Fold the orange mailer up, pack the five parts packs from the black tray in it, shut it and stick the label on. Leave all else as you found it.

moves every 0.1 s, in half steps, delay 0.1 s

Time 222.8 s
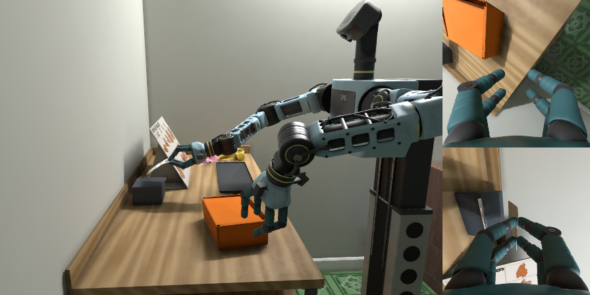C512 R449577564404526494474403498000t519496631i519508631m481506630r481494630e550540622 L516578428473588540546548425035t519526631i519474631m481474631r481526631e605512398

L480516591506520498500e450576505
L476508596502524498500e440556508
L476500594498526500500e433536512
L477494588494528500500e431524514
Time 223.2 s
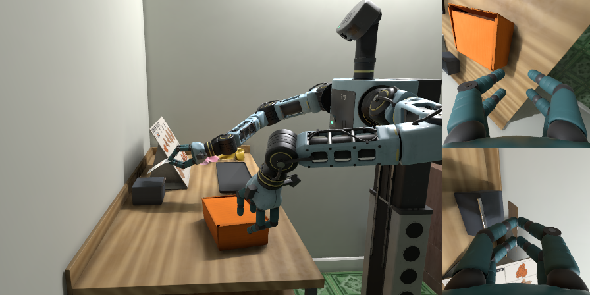C512 R449577564404526494474403498000t519496631i519508631m481506630r481494630e550540622 L513581441479586546540551424035t519526631i519474631m481474631r481526631e600524398

L479488577490526503500e437510514
L482486565488524503500e437500516
L485486553486520503500e445496515
L489488541486516503500e455490513
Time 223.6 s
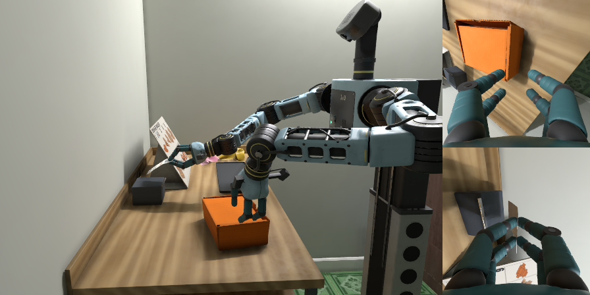C512 R449577564404526494474403498000t519496631i519508631m481506630r481494630e550540622 L510580453485588545528548417035t519526631i519474631m481474631r481526631e590527400

L492490531490512503500
L495492520492508502500
hold
hold
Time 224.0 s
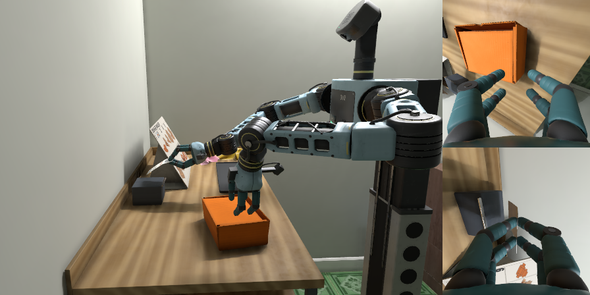C512 R449577564404526494474403498000t519496631i519508631m481506630r481494630e550540622 L508579458487590541521543412035t519526631i519474631m481474631r481526631e584526402

hold
hold
R545500513500492502500
R588504523500486504500e550492565
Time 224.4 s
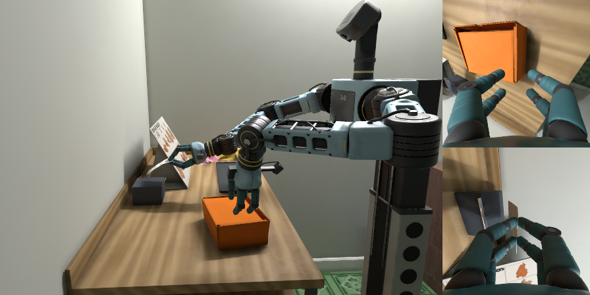C512 R449577564404526494474403498000t519496631i519508631m481506630r481494630e550540622 L508579459487591540520542412035t519526631i519474631m481474631r481526631e583526402

R626506532498480504500e576488589
R643504537498476506500e590484593
R647506537498476506500e600484588
R647506537498474506500e605480580
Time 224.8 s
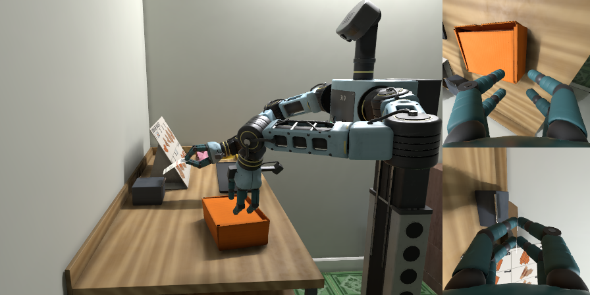C512 R467578568404524485477403496000t519496631i519508631m481506630r481494630e560539633 L508579459487591540520542412035t519526631i519474631m481474631r481526631e584526402

R644506535498474506500r500508497e609474571
R642506531498472506500e608468561
R629510512497468508500
R611512487495464510500
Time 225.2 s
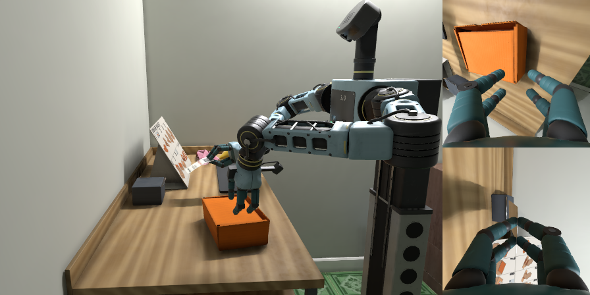C512 R488579573406521472480402494000t519496631i519508631m481506630r481494630e576535645 L508579459487591540520542412035t519526631i519474631m481474631r481526631e583526402

R581512443497470508500
R554508402498482504500
R536502372500494498500
R529500358502504494500e408566436
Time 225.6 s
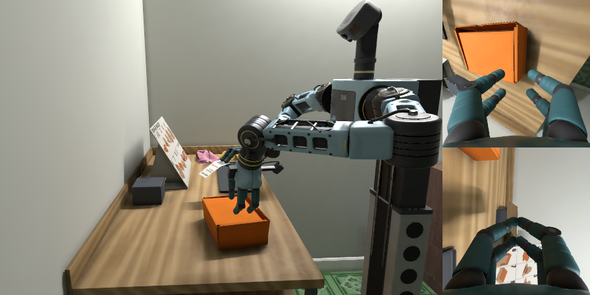C512 R501580564411517459485401493000t519496631i519508631m481506630r481494630e583534648 L508579459487591540520542412035t519526631i519474631m481474631r481526631e583526402

R531496352503510492500e396572414
R531494352505514490500e393576394
R533496352505514490500e400578376
R533496352505516488500e409578357 L500500506
